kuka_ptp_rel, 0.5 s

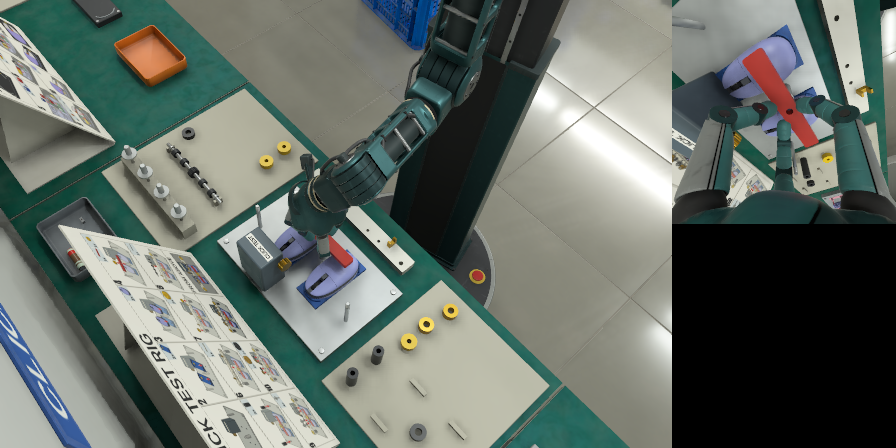R joints 3 -2 99 -36 -87 -110, 372 -76 88, -5 3 -100, -25 97 4, 23, tips 0 -18 150, 22 12 152, -15 8 151. Torso joints 838. Base. Camera 819 212 1051, -44 -25 -86, -54 84 3

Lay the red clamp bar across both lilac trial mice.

PTP_REL {A1 0.34, A2 0.43, A3 -1.79, A4 0.40, A5 0.79, A6 0.23}
GRIP(8.5)
